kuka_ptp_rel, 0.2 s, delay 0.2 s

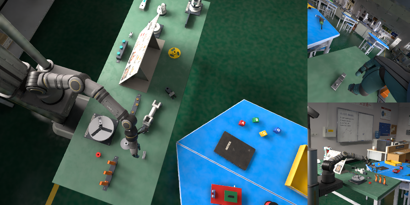R joints -17 71 -52 53 8 44 82, 676 -166 67, 24 -9 -97, 19 -97 14, 14, tips 13 20 105, 13 58 105, 6 36 62. Torso joints 512. Base. Camera 789 -223 1212, -10 30 -95, 95 31 0

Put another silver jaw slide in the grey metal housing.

PTP_REL {A1 0.17, A2 0.47, A3 -0.22, A4 -0.48, A5 0.05, A6 -0.24, A7 0.66}
